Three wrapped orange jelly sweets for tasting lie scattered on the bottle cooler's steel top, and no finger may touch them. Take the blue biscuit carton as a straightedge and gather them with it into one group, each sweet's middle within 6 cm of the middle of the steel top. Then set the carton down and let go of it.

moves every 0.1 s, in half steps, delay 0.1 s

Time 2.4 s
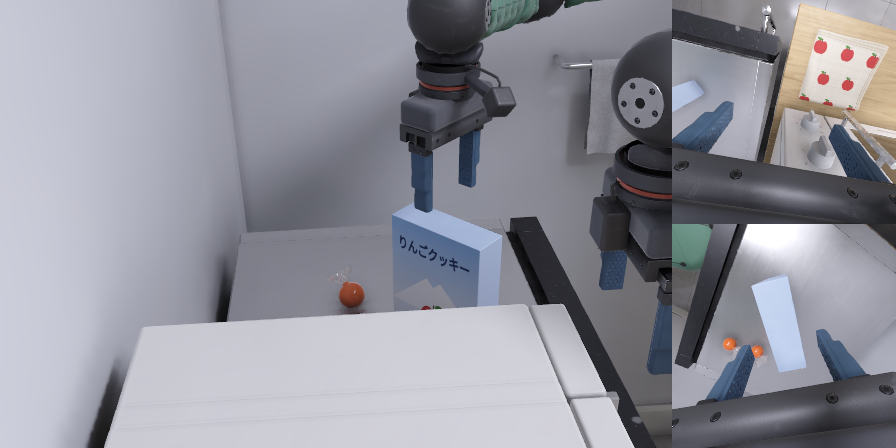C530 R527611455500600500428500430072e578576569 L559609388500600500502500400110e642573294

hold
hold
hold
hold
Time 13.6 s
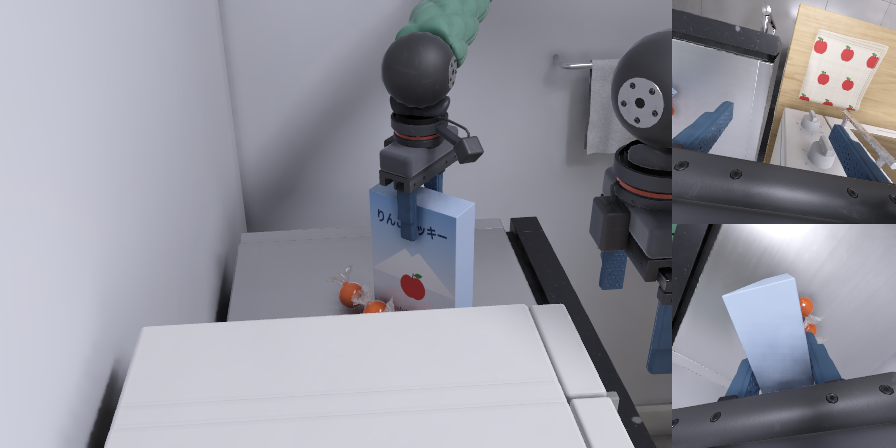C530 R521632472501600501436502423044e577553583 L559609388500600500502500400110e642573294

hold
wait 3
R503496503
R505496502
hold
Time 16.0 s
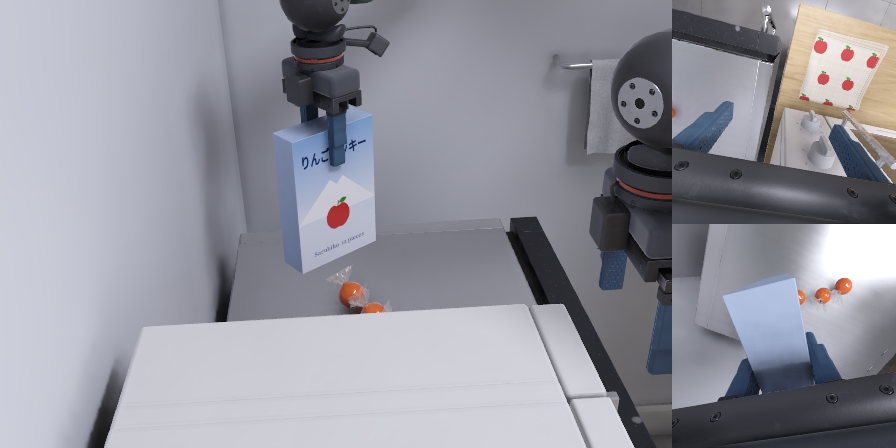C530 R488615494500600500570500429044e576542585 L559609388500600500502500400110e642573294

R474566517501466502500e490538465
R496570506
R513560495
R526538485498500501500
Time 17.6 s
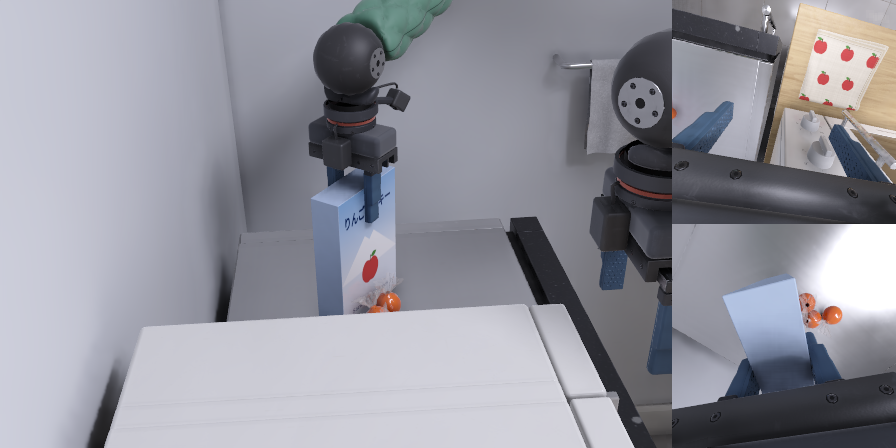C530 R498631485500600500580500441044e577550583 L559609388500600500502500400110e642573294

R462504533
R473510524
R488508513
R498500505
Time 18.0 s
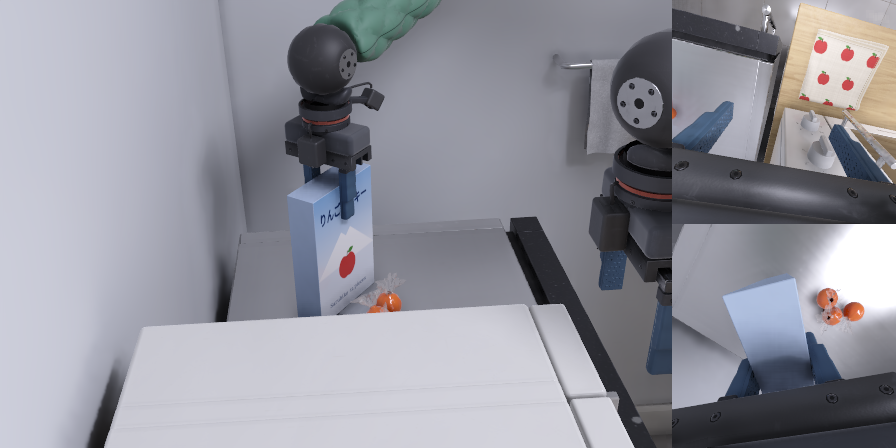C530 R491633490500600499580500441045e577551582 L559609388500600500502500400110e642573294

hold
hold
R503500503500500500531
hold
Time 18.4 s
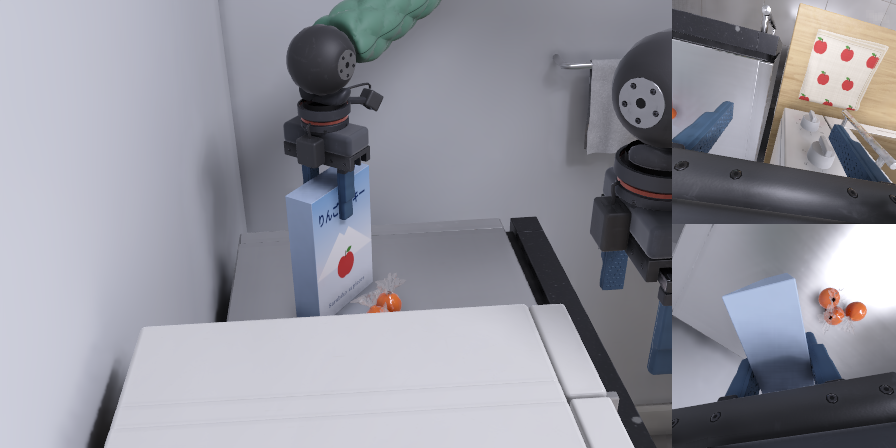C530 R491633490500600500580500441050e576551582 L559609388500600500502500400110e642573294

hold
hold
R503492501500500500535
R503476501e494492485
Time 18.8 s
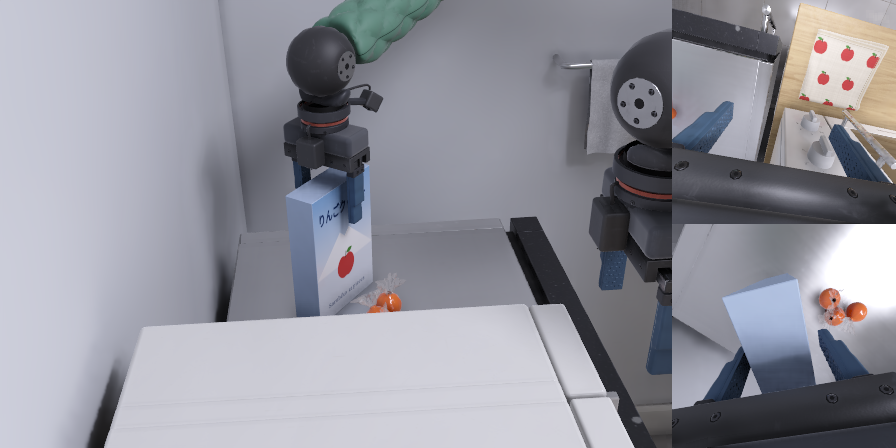C530 R491633490500600500580500441096e577551582 L559609388500600500502500400110e642573294

R503454501e493482488
R503432503e495474493
R505416502e493468492
R513414501e497468499
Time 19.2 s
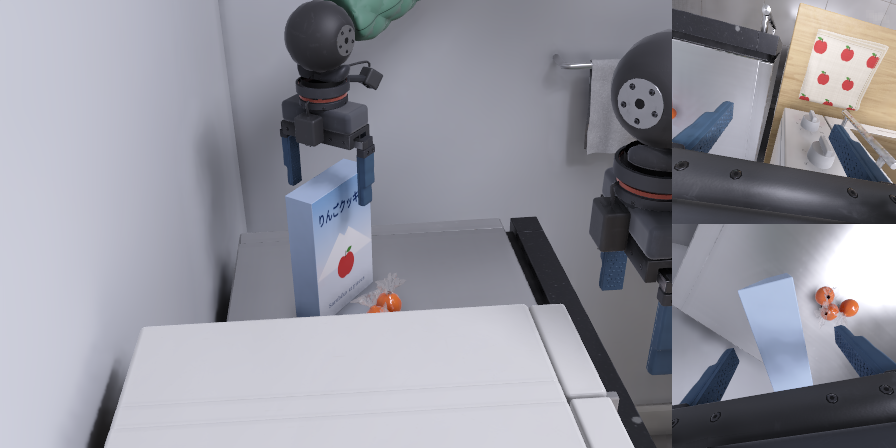C530 R492621490500600500580500441110e576544584 L559609388500600500502500400110e642573294

R527420502e500472504
R554438504e508480520
R578458505e515488533
R577474503e512496525
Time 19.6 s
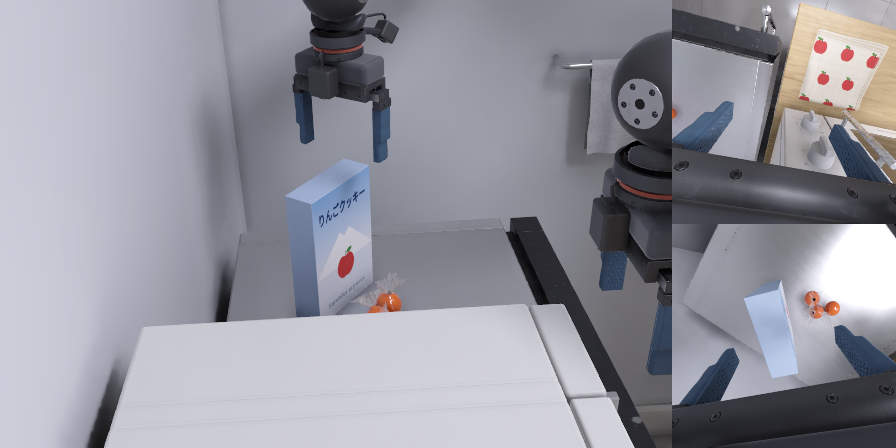C530 R501608490500600500580500441110e579538591 L559609388500600500502500400110e642573294

R558484504e509500516
R531492502
hold
R503498501
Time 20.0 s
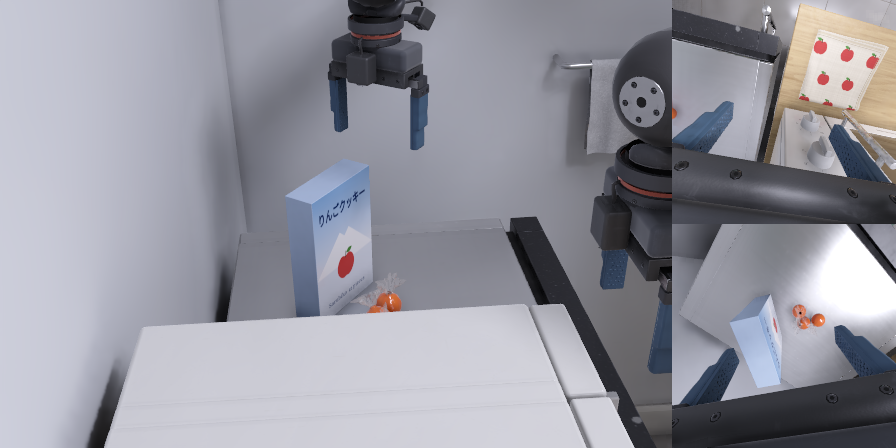C530 R509606491500600500580500441110e581537595 L559609388500600500502500400110e642573294

hold
R503498503
hold
hold
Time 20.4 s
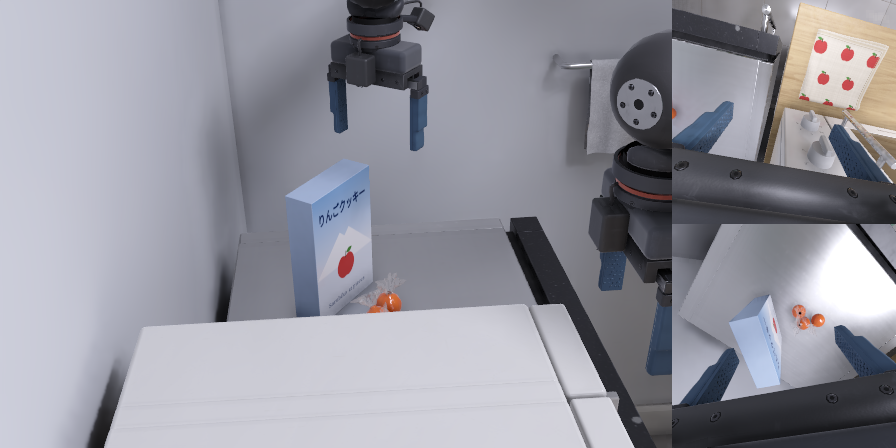C530 R509607491500600500580500441110e581537595 L559609388500600500502500400110e642573294

hold
hold
hold
hold
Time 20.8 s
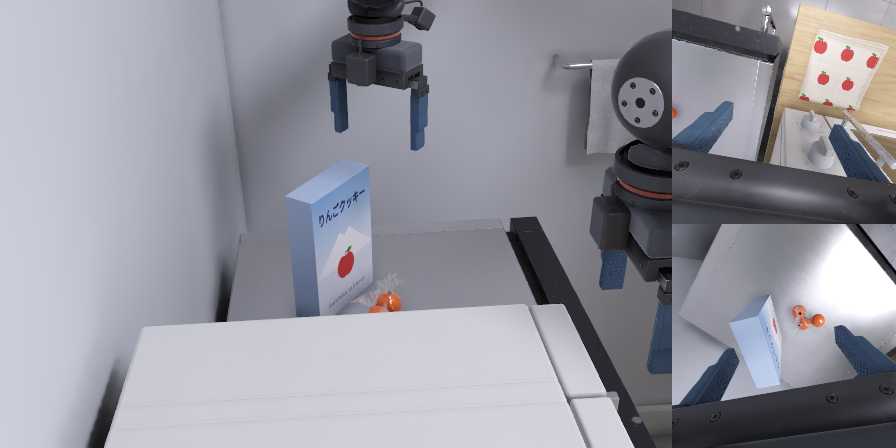C530 R509606491500600500580500441110e581537595 L559609388500600500502500400110e642573294

hold
hold
hold
hold
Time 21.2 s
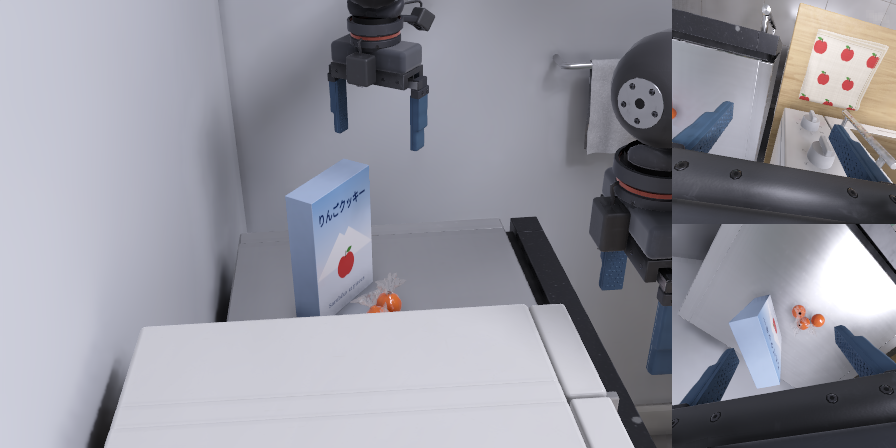C530 R509607491500600500580500441110e581537595 L559609388500600500502500400110e642573294

done
